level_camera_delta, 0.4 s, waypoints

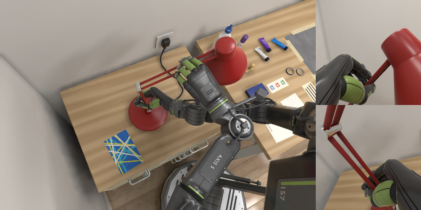R 6 765 289, -82 53 -20, -24 -2 97, 0, tips 14 48 121, 21 51 125, 4 50 123, -12 55 119, -28 87 110. L 146 532 329, -32 53 79, 57 77 -28, 1, tips 18 -42 122, 20 -58 126, 3 -58 124, -12 -52 121, -28 -54 109. Camera 1646, 10 93 35, 99 -11 0

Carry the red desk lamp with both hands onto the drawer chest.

R502498500500500500501t504521489i497473484m500495497l500500500 L505502497500500500499t503467480i500523489m501511495r501505497l500499500
